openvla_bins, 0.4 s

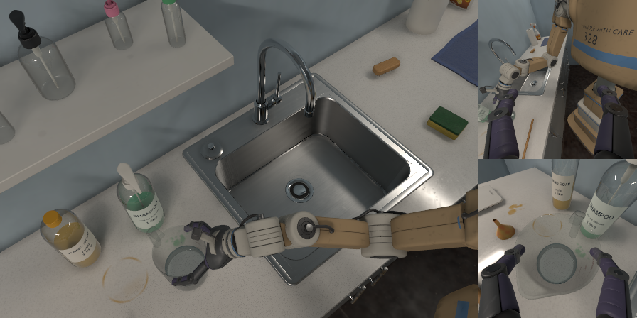R -124 214 919, -74 28 61, 13 -83 54, 108, tips 0 -62 147, 0 63 147. L 70 374 513, 58 -37 72, 72 64 -26, 126, tips 0 75 146, 0 -74 147. Camera 1177, -4 -55 -84

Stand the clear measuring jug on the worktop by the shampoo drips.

130 127 126 128 128 128 236 128 99 127 128 174 131 128 128 128 128 128 128 255 128 128 128 128 128 128
